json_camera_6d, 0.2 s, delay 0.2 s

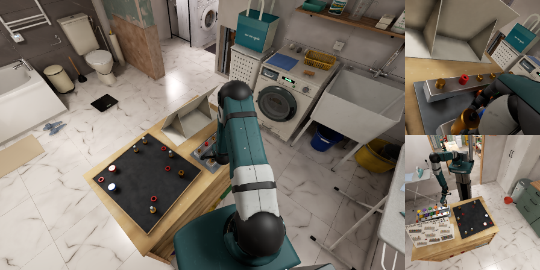R 56 127 1052, -19 59 79, 14 -78 61, 15, tips 11 27 124, 16 67 125, 6 45 63. Base. Head -18 52. Camera 1001, 0 -62 -79
{"arm": {"position": [0.056, 0.127, 1.052], "rotation": [-0.972, -0.226, -0.061, 0.142, -0.778, 0.612], "gripper": 0.015, "thumb": [0.011, 0.027, 0.124], "index": [0.016, 0.067, 0.125], "middle": [0.006, 0.045, 0.063]}, "base": [0.000, 0.000, 0.000], "head": [-0.317, 0.904]}

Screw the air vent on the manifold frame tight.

{"arm": {"position": [0.057, 0.128, 1.051], "rotation": [-0.953, -0.298, -0.060, 0.202, -0.770, 0.605], "gripper": 0.000, "thumb": [0.012, 0.034, 0.122], "index": [0.016, 0.059, 0.123], "middle": [0.006, 0.045, 0.063]}, "base": [0.000, 0.000, 0.000], "head": [-0.316, 0.905]}
